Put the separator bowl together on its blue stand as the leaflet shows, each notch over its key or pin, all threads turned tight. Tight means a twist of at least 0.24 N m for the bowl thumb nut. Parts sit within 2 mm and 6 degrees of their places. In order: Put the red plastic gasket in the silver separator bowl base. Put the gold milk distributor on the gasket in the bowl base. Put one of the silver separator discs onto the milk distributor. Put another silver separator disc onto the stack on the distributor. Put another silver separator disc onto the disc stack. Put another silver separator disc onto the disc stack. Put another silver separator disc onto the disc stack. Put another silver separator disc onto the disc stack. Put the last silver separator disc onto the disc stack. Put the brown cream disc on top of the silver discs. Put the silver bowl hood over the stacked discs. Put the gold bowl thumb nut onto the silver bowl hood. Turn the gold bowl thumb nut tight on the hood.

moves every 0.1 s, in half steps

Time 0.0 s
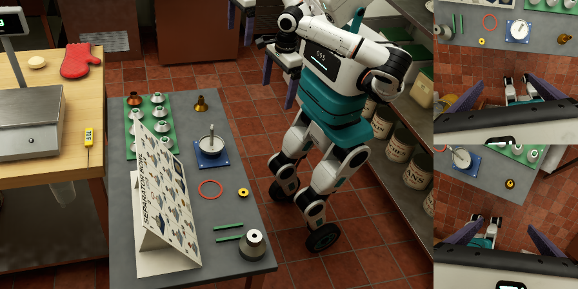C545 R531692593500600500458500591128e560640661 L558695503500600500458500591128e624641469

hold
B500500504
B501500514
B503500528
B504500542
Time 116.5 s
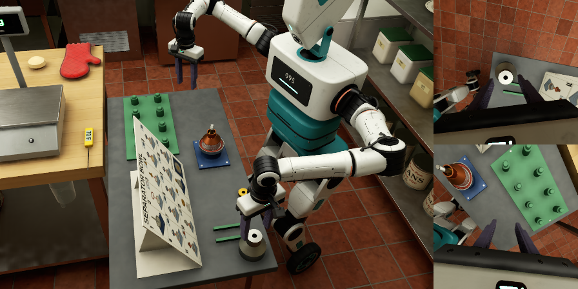C545 R480728561500600499415501553054e500675631 L538745404501600500414501450068e612670411

R485498533 L500510500
R490498520 L500506500
R493498511
hold
hold
hold
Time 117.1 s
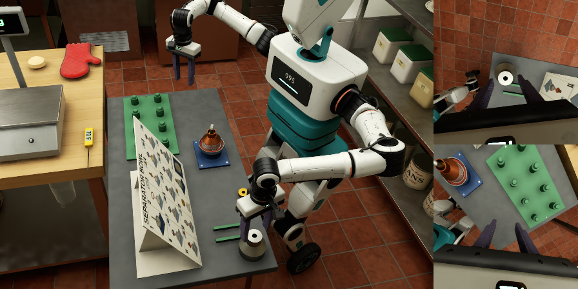C545 R478727565500600500415500553054e502677634 L538746404500600500414500450068e612671411

L502512501
L502522501
L500526500
L498526499
L500526500
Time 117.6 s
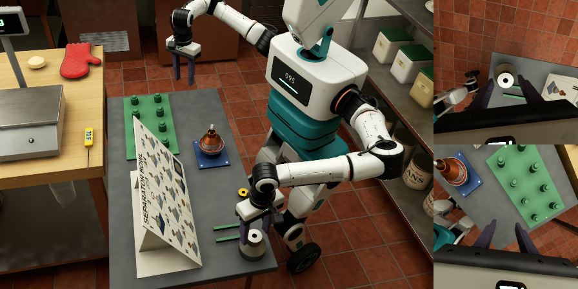C545 R478727564500600500415500553054e502677634 L538751404501600500414500450068e611673411

L502524501
L500518500
L500512500
hold
hold
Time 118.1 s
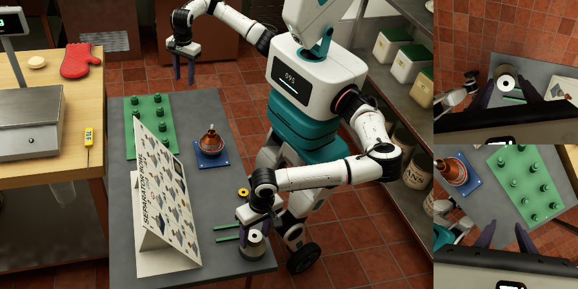C545 R478727564500600500415500553054e502677634 L538756404501600500414501450068e611674410

L500500500499500502460
L498500499499500502460
L500500500500500500460
L500500500
L500500500500500500460
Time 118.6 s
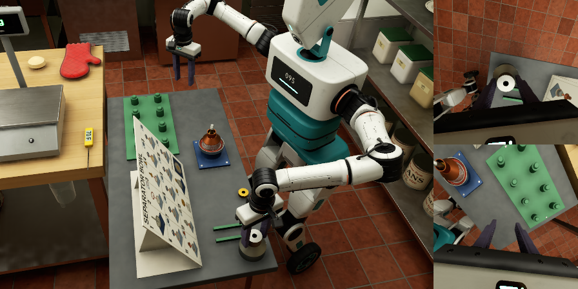C545 R478727564500600500415500553054e502677634 L538756404500600500414500450045e612674410

L500500500500500500460
L500500500500500500490
L500500500500500500490
L500500500500500500490
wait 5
L500488500
L499474502
L495456511
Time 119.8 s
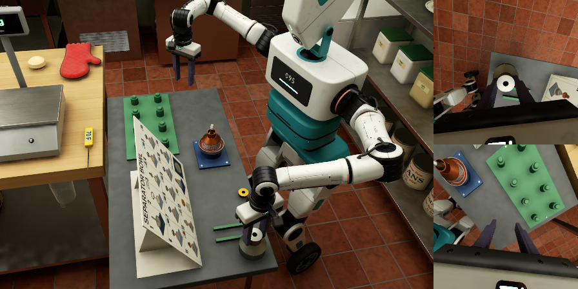C545 R478727564500600500415500553054e502677634 L538753404500600500414500450045e612674410

L491444525
L484434550e490460516
L479430571e480456520
L476434582
L474442588
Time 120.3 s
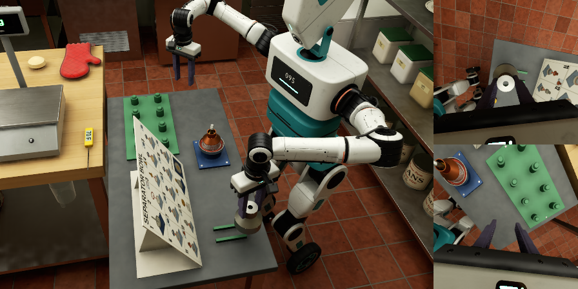C545 R478727565500600500415500553054e502677634 L533736419500600500414500450045e608664414

L472448590
L471452594
L470456595e459462537
L470458595
L471462598
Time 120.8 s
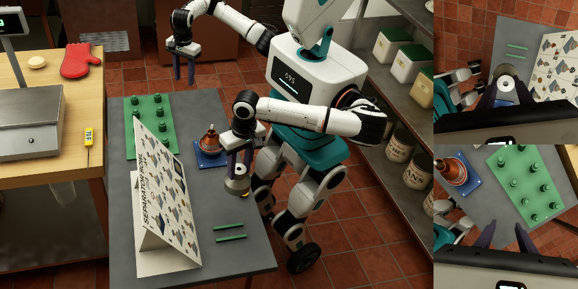C545 R478727565500600500415500553054e502677633 L525723445500600499414500450045e597655423

L471464598
L469468597
L469470599e451474557
L468472601e452474562
L468476601e452480564
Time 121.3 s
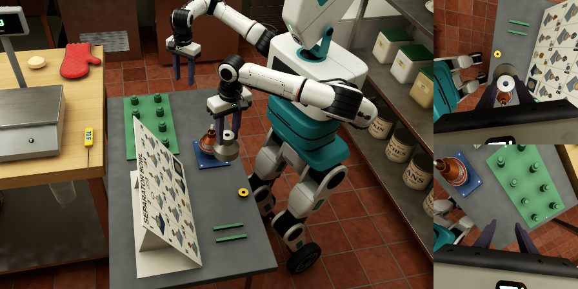C545 R478727564500600500415500553054e502677633 L516714472501600499414500449045e583648438

L468480601
L468486601
L468496603
L469508597
L478526575
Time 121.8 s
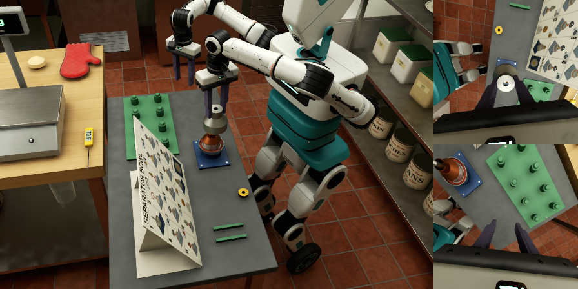C545 R478727565500600500415500553054e502677633 L507712500501600499414500450045e569647458

L485538548
L492538523e488508515
L498532506
L500522500
L501514498
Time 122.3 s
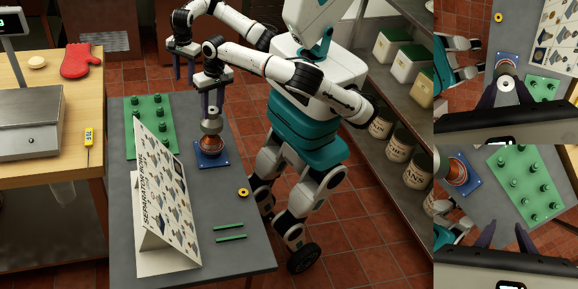C545 R478727564500600500415500553054e502677633 L505721507500600500414500450045e565650462

L501506498
L500502500
hold
L500500500
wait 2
L500514500
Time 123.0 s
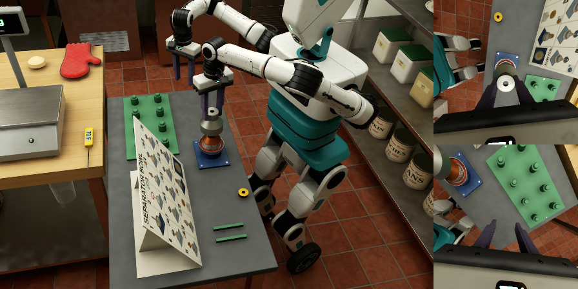C545 R478727564500600500415500553054e502677634 L505723507500600500414500450045e565650461

L501532498
L502544499
L502548501
L500546500
L500540500
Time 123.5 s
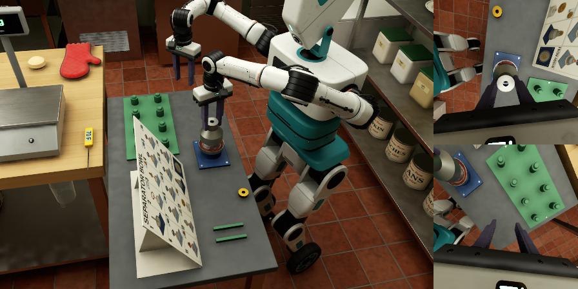C545 R478727564500600500415500553054e502677634 L506735507500600500414500450045e563654460

L500534500
L500530500
L500522500
L500516500
L500510500
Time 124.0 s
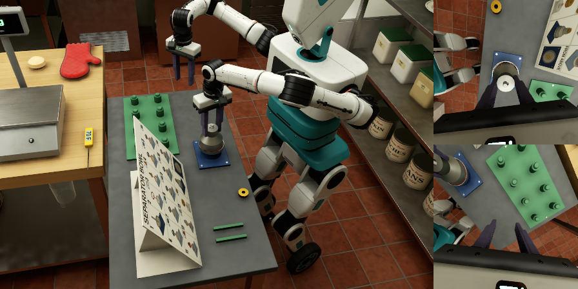C545 R478727564500600500415500553054e502677634 L506742507500600500414500449045e561657459

L500506500
R500502500
hold
hold
hold
L498502499500500500523
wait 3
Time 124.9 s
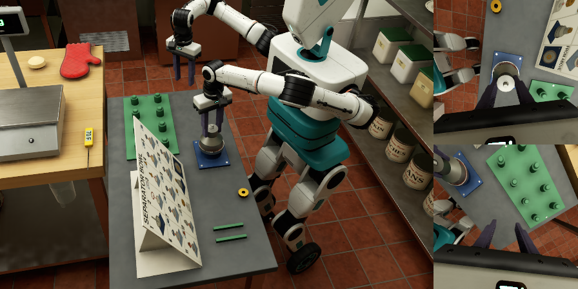C545 R478727565500600500415500553054e502677634 L506742507500600500414500450053e561657459

hold
hold
L502492501
L502482501
L500466500500494500488
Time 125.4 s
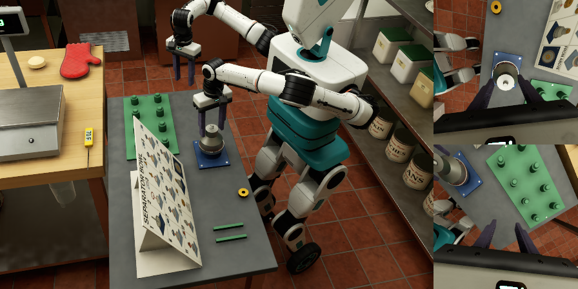C545 R478728564500600500415500553054e502677634 L506740507500600500414500449068e561657459

L500446500500486500500
L512442480500478500500e526464495
L531454448500470500500
L544478423500464500500
L551506412501462498500
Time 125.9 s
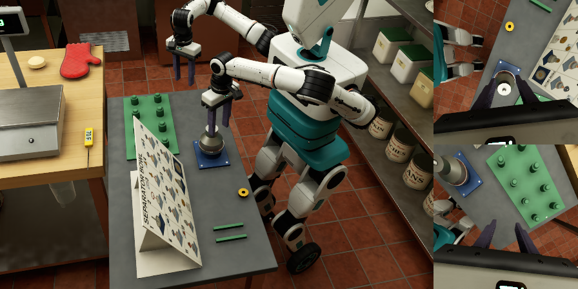C545 R478727564500600500415500553054e502677634 L513729494499600500431499428056e571648452

L551528410501462498500
L549540412498462499500e553496442
L548548416498464499500e551498450
L547554419501464498500e546506452
L544560421501464498500
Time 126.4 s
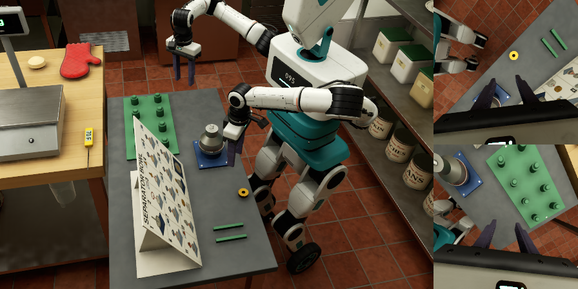C545 R478728565500600500415500553054e502677634 L526742471500600500460500408056e586648436

L543564427498464499500e536526450
L536564437498462499500e529544446
L527560453500462500500e519550453
L516552471500466500500e508540469
L508540488498472499500e496532482
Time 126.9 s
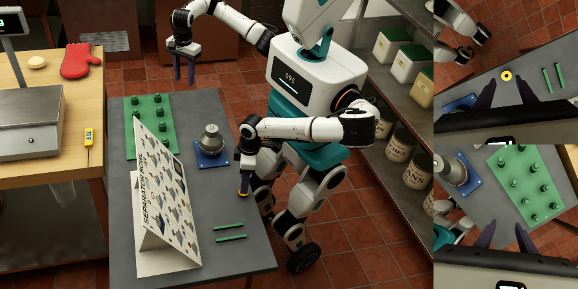C545 R478727564500600500415500553054e502677634 L534758458500600500494500400056e593658423

L503528497498478499500e495526488
L500518500500484500500
L498510499500490500500
hold
L500502500
hold
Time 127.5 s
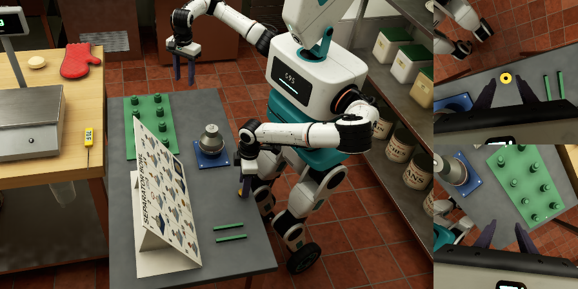C545 R478728565500600500415500553054e502677634 L534762457500600500505500400056e591662422

hold
hold
L500512500500508500500
L498524499500516500500
L498528499500520500500
L500526500500518500500
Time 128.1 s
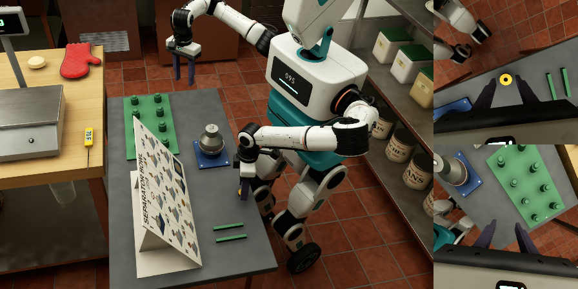C545 R478728564500600500415500553054e502677634 L534766457500600500494500400056e590665421

L501520498500510500500
L500512500
hold
hold
L501500498500500500460
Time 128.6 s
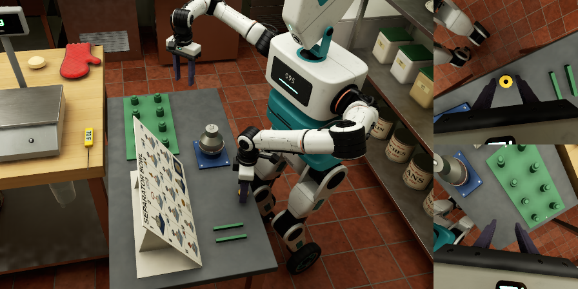C545 R478728565500600500415500553054e502677634 L534769457500600500490500401056e589666421

L501500498500500500460
L500500500500500500460
L500500500500500500460
L500500500500500500466
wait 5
L500488500
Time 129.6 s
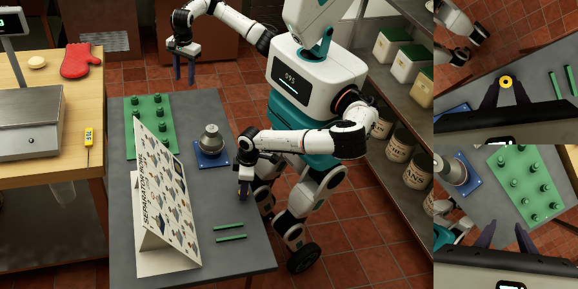C545 R478728564500600500415500553054e502677634 L534769457500600500490500401034e589666421

L499474502
L492458512500492500500
L487444525500482500500
L476434541500472500500e486460529
L469430554500464500500e474456543
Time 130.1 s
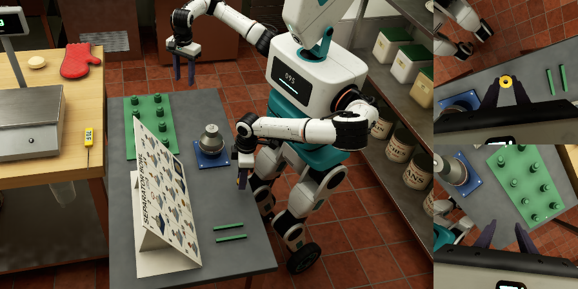C545 R478727564500600500415500553054e502677634 L531757462500600500503500400034e589660424

L464432563500462500500e468458549
L463434567500464500500
L460436570500464500500
L460440572500462500500
L460444572502462501500
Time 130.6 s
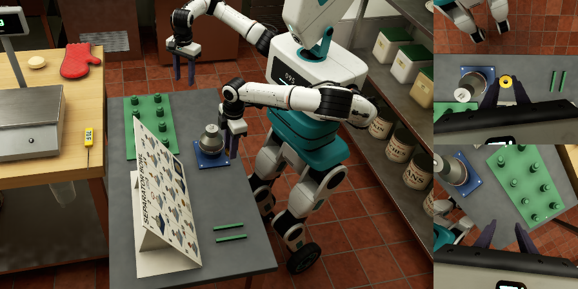C545 R478728564500600500415500553054e502677634 L520739481501600499538499408034e579650440

L459446574501462502500
L457450575499462502500
L457456575500464500500
L460470570500464500500
L468486558500464500500
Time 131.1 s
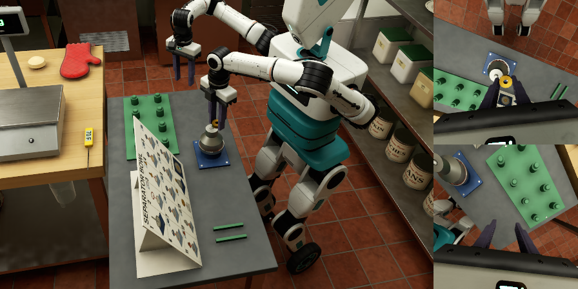C545 R478728565500600500415500553054e502677634 L509726501501600499569499427034e569646459

L479504538501468502500
L489518518501474502500
L497518505500480500500e497498512
L498512501500488500500e500496508
L498508499
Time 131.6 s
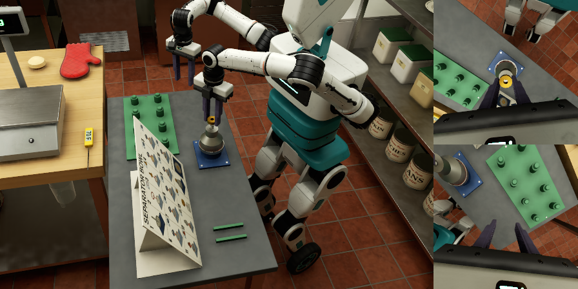C545 R478727564500600500415500553054e502677634 L505729507500600500583500445034e566646466

L502504501500498500500
hold
hold
L500500500
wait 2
L500504500
L500508500
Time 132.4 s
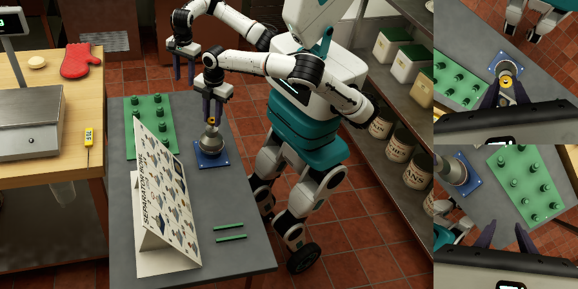C545 R478728565500600500415500553054e502677634 L506730507500600500584500445034e566646466

L501510498
L501510498
L500510500
L500510500
L500510500
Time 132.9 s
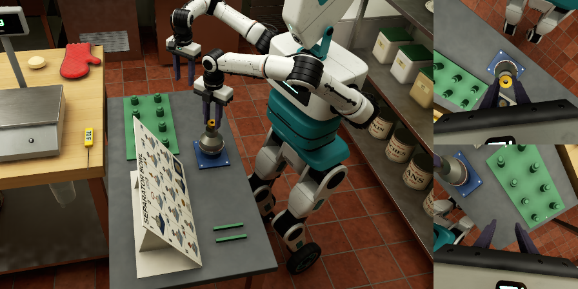C545 R478728564500600500415500553054e502677634 L506733507500600500584500445034e566647465

L500506500
hold
hold
L500500500500546500500
L500500500500590500500
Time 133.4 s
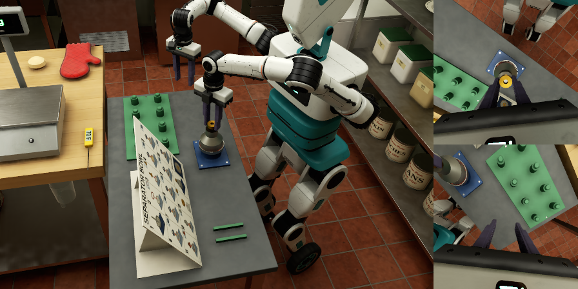C545 R478727565500600500415500553054e502677634 L506734507500600500575500434034e565648464

L500500500500604500500
L500500500500606500500
L500500500502606501500
L500500500502606501500e492522483
L500500500500606500500
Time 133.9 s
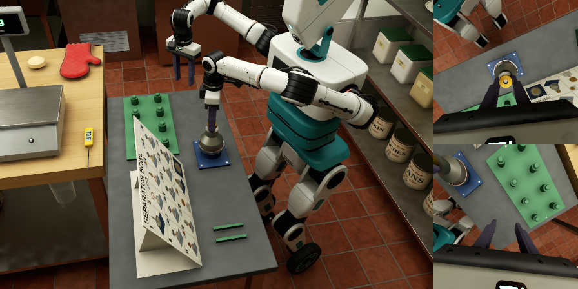C545 R478728565500600500415500553054e502677634 L506734507500600500484500401034e562655458

L501500498500606500500
L501500498500606500500
L501500498500606500500
L501500498500604500500
L501500498500604500500e494518492
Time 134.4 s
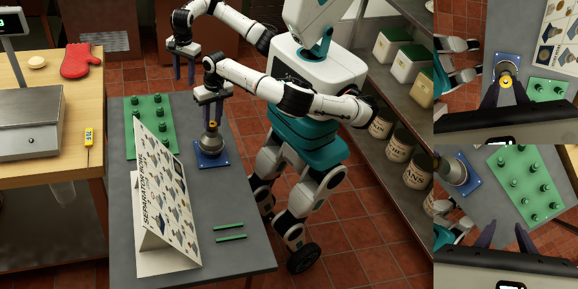C545 R478728565500600500415500553054e502677634 L506734507500600500408500461034e560662455

L501500498500606500500
L501500498500606500500
L501500498500606500500
L499500498500606500500
L499500498500606500500
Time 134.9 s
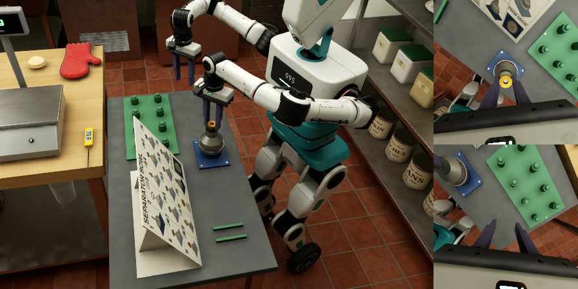C545 R478728565500600500415500553054e502677634 L506734507500600500418500558034e558668452

L499500498500606500500e496512499
L499500498500606500500
L499500498500606500500
L499500498500606500500
L498500499500598500510
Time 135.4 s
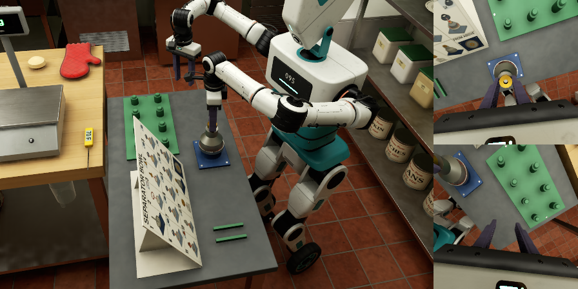C545 R478727565500600500415500553054e502677634 L506734507500600500507500600034e557673452

L498500499500556500500
L498500499500504500500
L498500499500448500500
L500500500500408500500
L502500501500394500500e505478503
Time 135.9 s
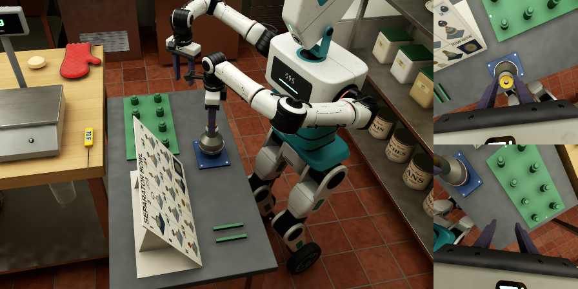C545 R478728564500600500415500553054e502677634 L506734506500600500494500600044e557673452

L501500502500392500500
L499500502500390500500
L500500500500390500500
L500500500500392500500
L502500501502392501500e507476504
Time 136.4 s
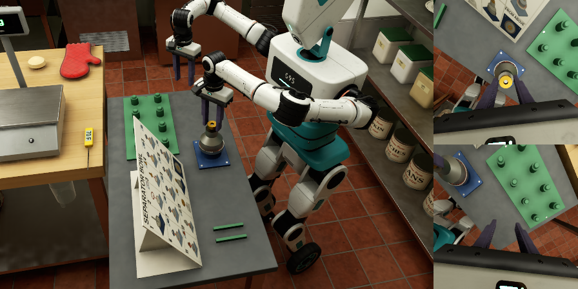C545 R478728564500600500415500553054e502677634 L506734507500600499411500545044e558667453

L500500500502390501500
L500500500500390500500
L500500500500392500500
L500500500500392500500
L500500500500390500500e509474511
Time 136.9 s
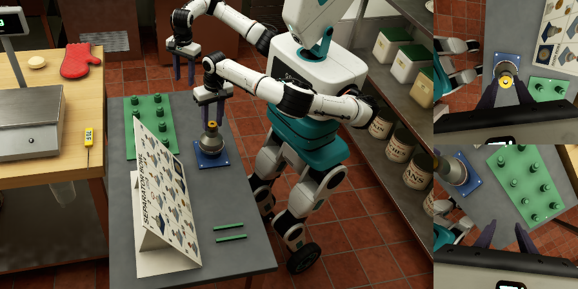C545 R478728565500600500415500553054e502677634 L506734506500600500416500445044e560661455

L500500500500390500500
L500498500500392500500
L500500500500392500500
L500500500500392500500
L500500500500392500500e511470520
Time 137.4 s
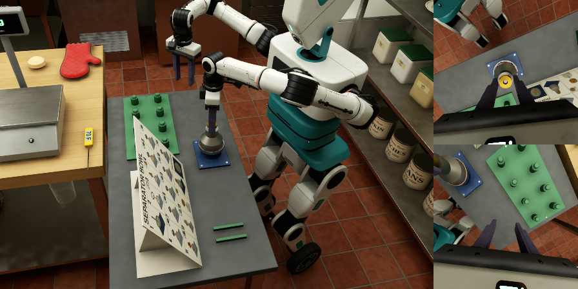C545 R478728564500600500415500553054e502677634 L506734507500600500506500400044e562655459

L500500500500390500500
L500500500500390500500
R500500500 L500500500500392500500
L500500500500392500500
L500500500500392500500
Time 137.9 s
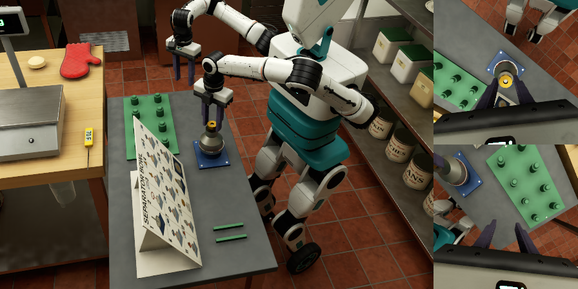C545 R478727564500600500415500553054e502677634 L506734506500600500589500455044e565647465

L500500500498392499500
L500498500498390499500e514474539
L500498500500398500500
L500500500500438500500
L500500500500480500500
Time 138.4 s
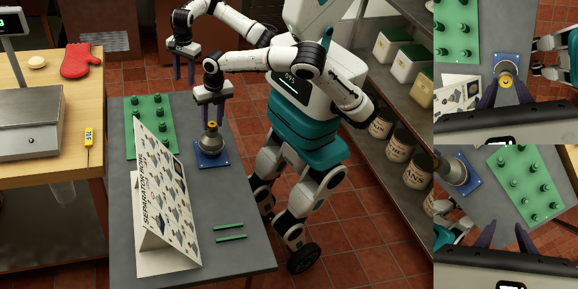C545 R478727565500600500415500553054e502677634 L506734507500600500591500542044e568642473

hold
L500500500
L500502500500502500460
L500500500500506500460
L500500500500518500460
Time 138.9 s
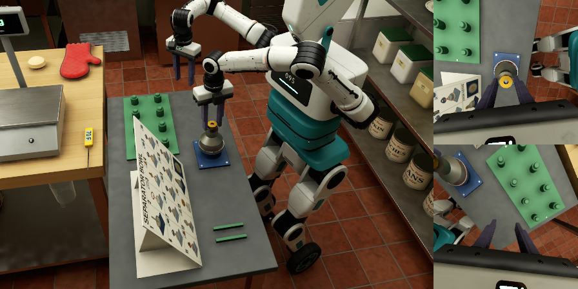C545 R478727564500600500415500553054e502677634 L506734507500600500591500541044e568642473

L500500500500554500500
L501500498500588500465
L501500498500604500500
L500500500500608500500
L500500500500608500500
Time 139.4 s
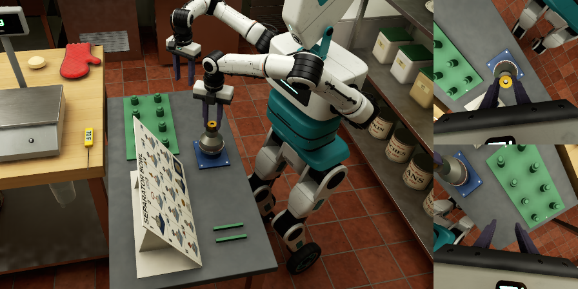C545 R478727565500600500415500553054e502677634 L506734507500600500593500464035e566647466

L500500500500608500500
L500500500500608500500e491522479
L501500498500608500500
L500500500500608500500
L500500500500608500500
